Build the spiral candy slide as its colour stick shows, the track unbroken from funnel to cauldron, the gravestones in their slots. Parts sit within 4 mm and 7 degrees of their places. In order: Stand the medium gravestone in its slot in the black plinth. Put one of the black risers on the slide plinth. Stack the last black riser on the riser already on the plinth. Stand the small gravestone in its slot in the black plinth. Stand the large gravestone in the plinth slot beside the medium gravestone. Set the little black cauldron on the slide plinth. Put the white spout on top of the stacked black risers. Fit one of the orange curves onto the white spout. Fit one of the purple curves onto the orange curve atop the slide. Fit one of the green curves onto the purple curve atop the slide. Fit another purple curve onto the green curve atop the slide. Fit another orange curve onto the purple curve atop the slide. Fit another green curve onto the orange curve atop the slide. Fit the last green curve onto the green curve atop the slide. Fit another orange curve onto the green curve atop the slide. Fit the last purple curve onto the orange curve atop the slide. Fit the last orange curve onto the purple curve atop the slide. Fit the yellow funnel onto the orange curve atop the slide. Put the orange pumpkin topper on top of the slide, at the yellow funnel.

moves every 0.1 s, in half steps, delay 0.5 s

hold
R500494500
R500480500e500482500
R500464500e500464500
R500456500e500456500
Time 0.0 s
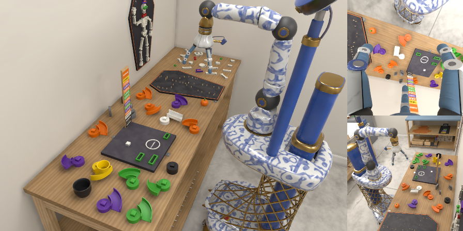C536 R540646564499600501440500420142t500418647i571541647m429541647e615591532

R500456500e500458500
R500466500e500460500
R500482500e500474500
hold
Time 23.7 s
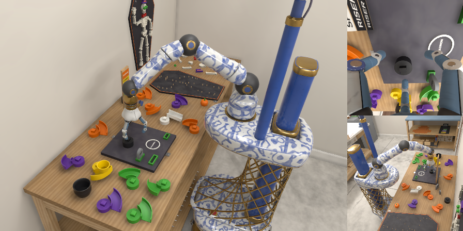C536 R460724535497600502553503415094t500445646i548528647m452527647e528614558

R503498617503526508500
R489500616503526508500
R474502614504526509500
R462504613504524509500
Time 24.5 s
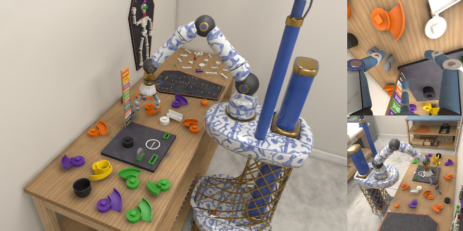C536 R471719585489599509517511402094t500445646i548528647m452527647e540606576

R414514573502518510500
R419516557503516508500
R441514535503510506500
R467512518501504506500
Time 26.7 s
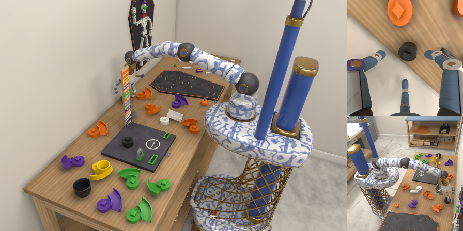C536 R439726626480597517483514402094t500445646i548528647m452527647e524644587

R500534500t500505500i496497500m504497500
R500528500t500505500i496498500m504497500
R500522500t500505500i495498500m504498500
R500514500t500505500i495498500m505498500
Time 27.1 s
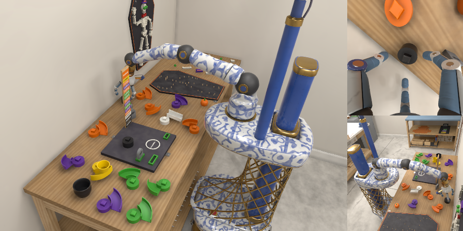C536 R438732627480596517481513403082t500453646i543525647m457525647e523648587

R500508500t500505500i495497500m505498500
Rt500505500i495497500m504498500
Rt500505500i495497500m504497500
Rt500505500i495497500m504497500
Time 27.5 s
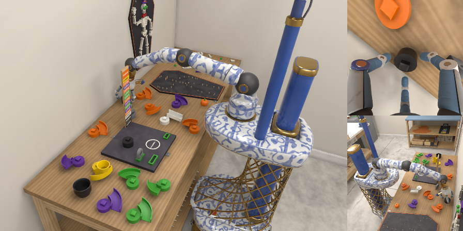C536 R438738627480597516481513403072t500458646i539522647m461522647e522652587

Rt500502500i498499500m505497500
Rt500499500i500499500m505498500
Rt500510497i487492495m512493496
Rt500521492i474485488m524486489
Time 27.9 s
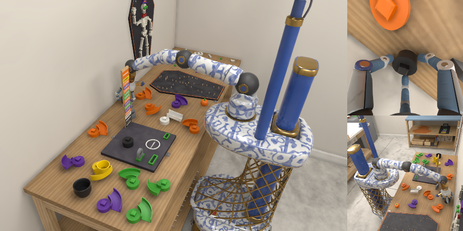C536 R438740627480597516481513403058t500465646i532519647m466520647e522653587

R500498500t500529487i464480480m532481482
R500486500t500527488i466480481
R502472500
R511458494500502500500i467480482
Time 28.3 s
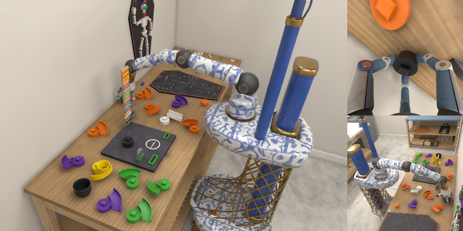C536 R438740627480597516481513403054t500466647i531518647m470517647e522653587

R522446488
R543438470500504498500
R566438451500508498500
R580446435500512498500
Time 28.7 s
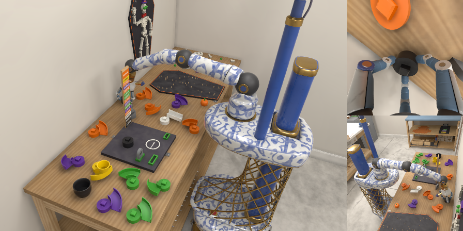C536 R438738627480596516481513403049t500469646i529517646m471516646e522651587

R583456422500514498500
R579466408500514498500
R573474399500514498500
R562482395500516498500
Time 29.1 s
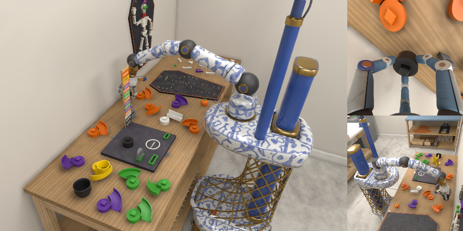C536 R445727622480596517478513403049t500469646i529517646m471516646e529629585

R549488387499516496500
R535492382499516496500
R523494378500518498500
R506498377500518498500
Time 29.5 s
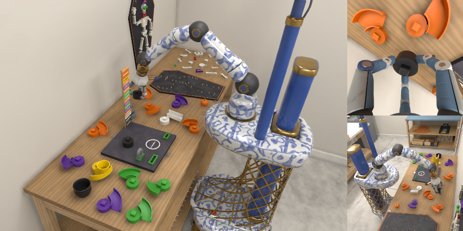C536 R462718604481596520469513406049t500469646i529517646m471516646e538607573

R492504377498516498500
R478508380498516498500
R468508380500516498500
R455510384500514500500
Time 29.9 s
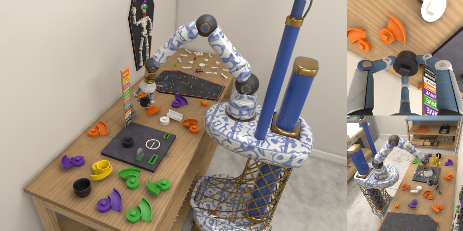C536 R472715579484596522458513410049t500469646i529517646m471516646e541599556

R445514390500512500500
R441516401500512500500
R443516419500510500500
R455514445
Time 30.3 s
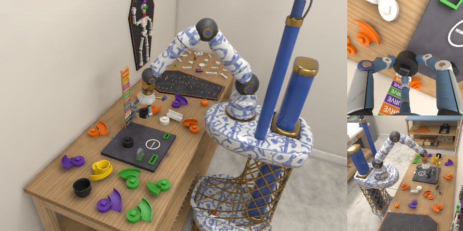C536 R469716552488597523446513417049t500469646i529517646m471516646e537603542

R472512470498502502500
R488510488
R495508497
hold
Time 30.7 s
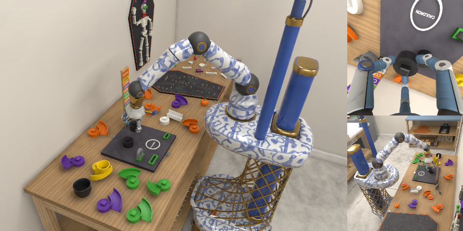C536 R457719529491597524438514423049t500469646i529517646m471516646e527616531

hold
hold
hold
R502504502498498500500
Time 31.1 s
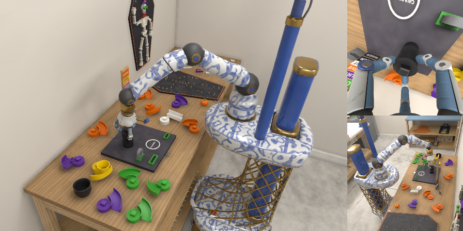C536 R452722523491597524437513424049t500469646i529517646m471516646e525620528

R503506504496498501500t500526489i468479482m532483482
R503508504494498499500
R502508502
R502510500498498500500
R502512500
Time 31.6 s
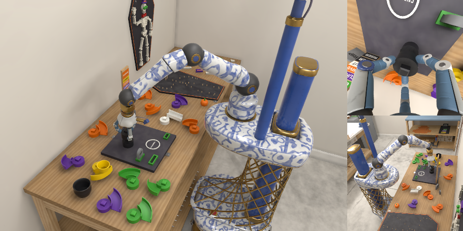C536 R452723523491597524437513423049t500469646i529517646m471516646e525620529

R500512502
R500512502
R500512500i466481482m530482483
R500510500
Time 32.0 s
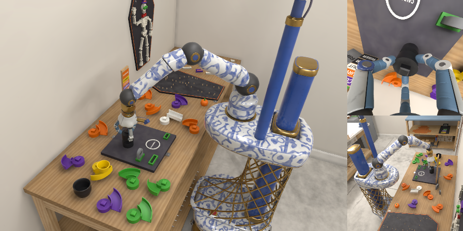C536 R452725523491597521438511422049t500469646i530516646m472517646e524620530

R500508502
hold
R500502500
hold
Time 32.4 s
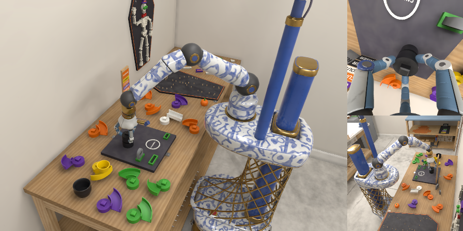C536 R452728523490597520438510422049t500469646i530516646m472517646e523622530

hold
Rt500514496i482489494m517490494
R502500502t500501500i499500500m501500500
Rt500499500i501500500m499500500
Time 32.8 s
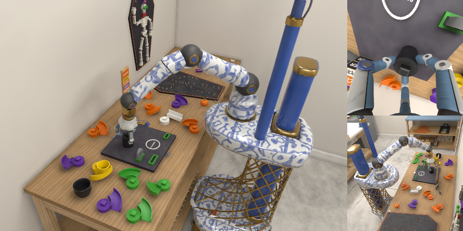C536 R452729523490597520438510422049t500469646i529517646m471516646e523622530

Rt500499500i501500500m499500500
R500502500t500498500i501500500m499500500
Rt500497500i502501500m499501500
Rt500490500i508504500m493504500
R500496500m493505500
R500486500i505503500m495503500
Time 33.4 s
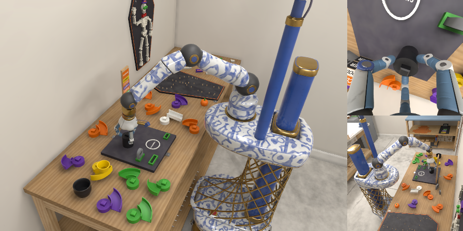C536 R452729523490597520439510422054t500467646i531519647m469518646e523622530

R502476502
R509472506498502500500
R521472514498506500500
R550476538498512500500t500499501
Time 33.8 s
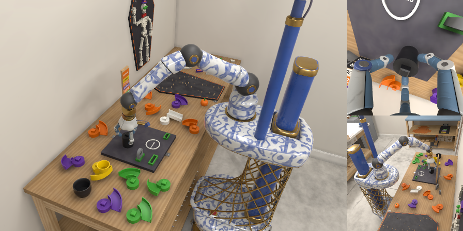C536 R452729523490597520438510422068t500459646i537521647m464521646e523622530

R576482561494520503500
R583484578492526503500
R577488588492530503500
R564490594494532503500
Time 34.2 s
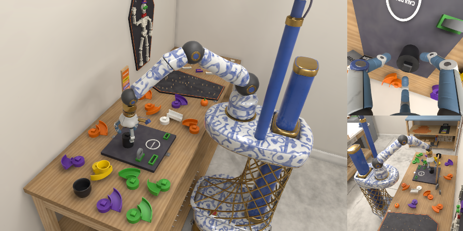C536 R454723525490598520437509423071t500457646i538522647m462522646e526617531

R550492599492534501500
R533494602492536501500
R515496603492536501500
R494500603492536501500
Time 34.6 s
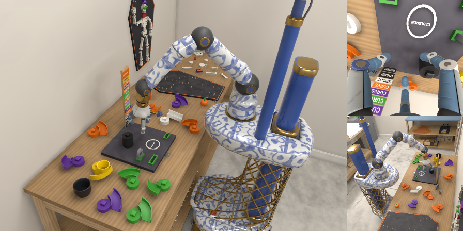C536 R471720540490598517424503435072t500456647i538522647m462522646e537603539

R476502604492534501500
R457504599492534503500
R444506594494532503500
R430510586494530501500
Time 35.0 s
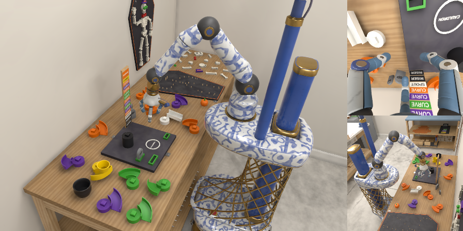C536 R479719563492599513409498458072t500456647i538522647m462522646e541598550

R421514579494528501500
R422518565496522503500
R432520549498518502500
R454520529498510502500
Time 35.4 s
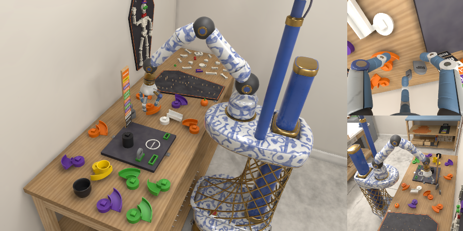C536 R473719582493599509402495480072t500456647i538522647m462522646e538603560

R476518513500504502500
R492514503
R498510498
R500506498
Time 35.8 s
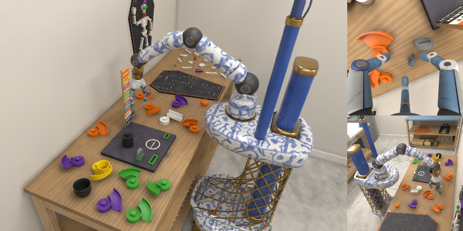C536 R455723600495600506400495501072t500456647i538522647m462522646e526622571

hold
hold
hold
R500506500t500506500i495497500m505497500
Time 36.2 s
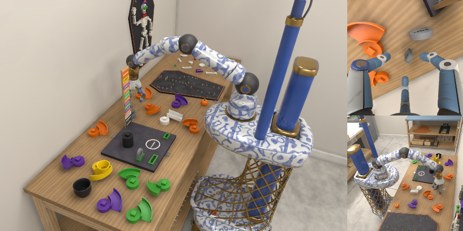C536 R452727602495600506400494503072t500456647i538522647m462522646e523627572

R500516502t500512500i490494500m509494500
R500524502500500502500t500513500i490494500m510494500
R500530502t500513500i489494500m510494500
R500534500t500513500i489494500m510494500
R500534500t500506500i490494500m510494500
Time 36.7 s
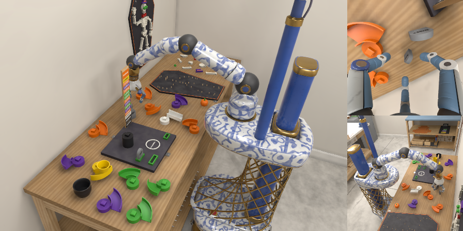C536 R452727601494600506400494503070t500457647i538522647m463522646e523627572

R500526500t500505500i495497500m504498500
R500516500i496497500
R500510500t500504498i495498498m504499498
Rt500507497i491496496m509496496
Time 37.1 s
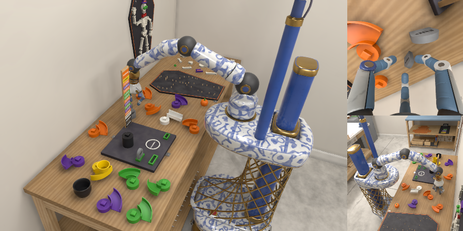C536 R452734602494600506400494503040t500474647i525515647m475514646e522631573

Rt500508496i489495494m512494495
hold
hold
Rt500501500
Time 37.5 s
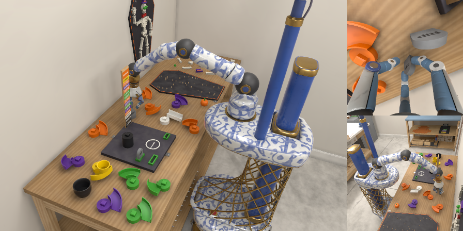C536 R452738602494600506400493503030t500479647i521511647m478512647e521633573

hold
hold
hold
hold
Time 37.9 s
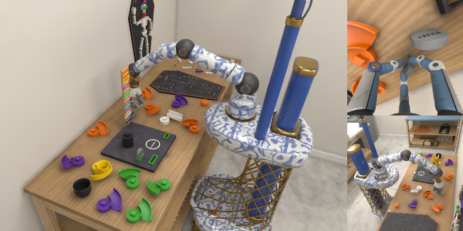C536 R452738602494600506400493503022t500487643i520507645m479508646e521633573

hold
R500488500
R502474500
R509464496
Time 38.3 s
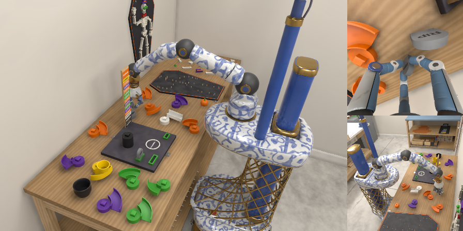C536 R452738602494600506400493503022t500487643i520507645m479508645e521633573

R523460494498502500500
R546456484500506500500
R570456471500510500500
R587462456500512500500
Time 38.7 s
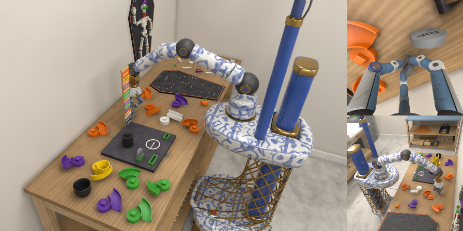C536 R452735602493600506400493503022t500487643i520507645m479508645e522631573

R594472446500514500500
R592482436500514500500
R586488427500514498500
R581492418500516498500
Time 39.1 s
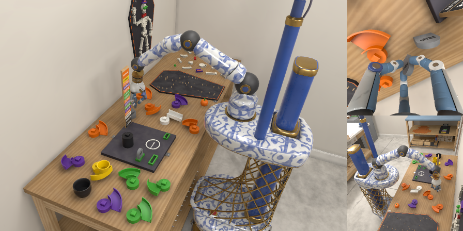C536 R461726598493600507401492507022t500487643i520507645m479508645e528617570

R573496411500516500500
R566500407500516500500
R559504402500514498500
R550508397500514498500
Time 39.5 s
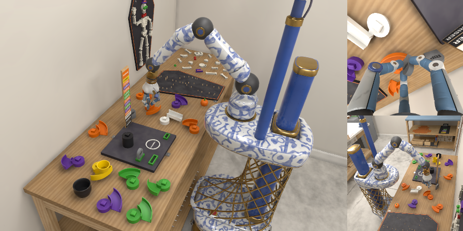C536 R481722584492599508402491517022t500487643i520507645m479508645e540601560

R540510397498514500500
R529512403498514500500
R521514415500512500500
R510514441
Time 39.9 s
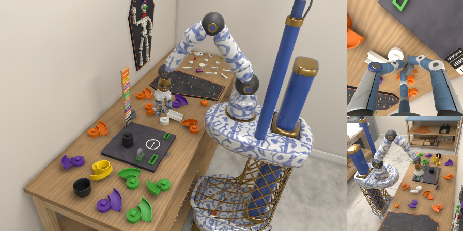C536 R496722563493599509405490529022t500487643i520507645m479508645e548594547

R504512469500502500500
R500510488
R499508496
R500504500498500500500
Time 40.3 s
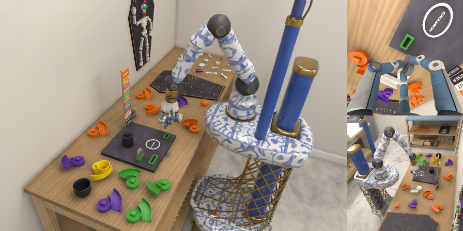C536 R502725542493599509408490538022t500487643i520507645m479508645e550593534

hold
hold
hold
hold
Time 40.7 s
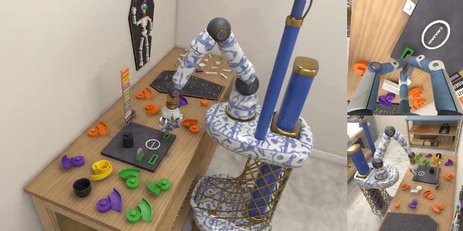C536 R503727537493599510409490539022t500487643i520507645m479508645e549594531

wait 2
R498504500502502500500
R498510498
R497512496502502500500
R498514498502504500500
R500512500
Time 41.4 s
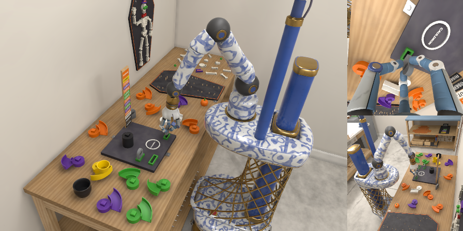C536 R503727538493599509409490539022t500487643i520507645m479508645e549594531

R500510500
R500512500
R500512500
R500510500
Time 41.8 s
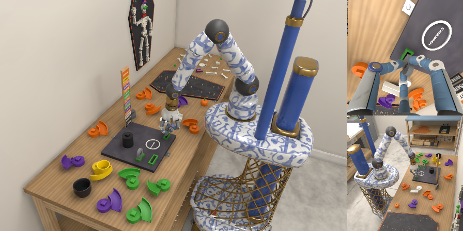C536 R502729537493599511409490541022t500487643i520507645m479508645e547596529

R500508500
R500506500
R500504500
hold
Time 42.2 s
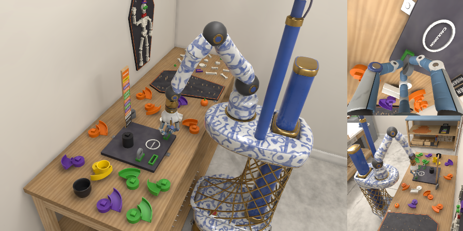C536 R502732537494599511410490542022t500487643i520507645m479508645e545598529

Ri490499497
hold
hold
Rt500498500i492499497m509499497
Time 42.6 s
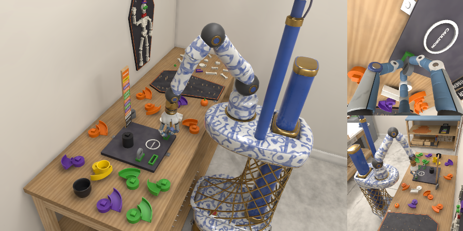C536 R502734537494599511410490541021t500487643i520507645m479508645e543599528

Rt500490502i499503499m502503499
Rt500482503i507508501m494507501
Rt500482503i510509501m491509501
Ri510509501m491508501
R500498500i505505501m495504501
R500486500t500498500
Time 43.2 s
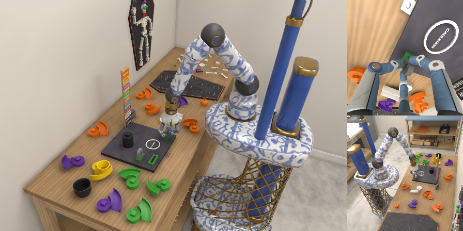C536 R502734537493599511410490541024t500484644i521507645m479508645e543599528

R500472500i500500501
R498456502500498498500i499499500
R493444507500494498500m501500500
R474450527498482498500
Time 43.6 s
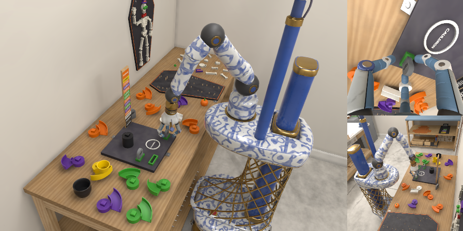C536 R502734537493599511410490541051t500467647i530516646m471517646e543599528

R454462547496470499500
R436474564496458499500
R428482574496450499500
R425490577494448499500e465524565
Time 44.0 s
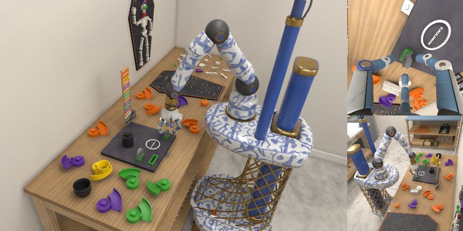C536 R502725538494599510409490539053t500466647i530517647m470518647e550594531

R423494579494448499500e464532568
R425498577494448501500
R425502577494448503500
R423506579495446505500
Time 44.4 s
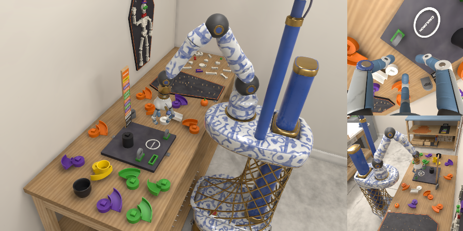C536 R489718551493600505401492511053t500466647i530517647m470518647e547594544

R425510577495448507500
R431512569495452507500
R440514560497458507500
R458514540499472504500
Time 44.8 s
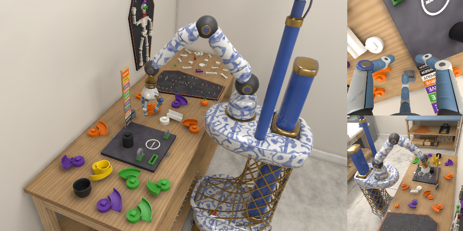C536 R472718568492600498404492472053t500466647i530517647m470518647e538603560

R479514520499486504500
R493512507501494504500
R498512500
R500508498500500500500
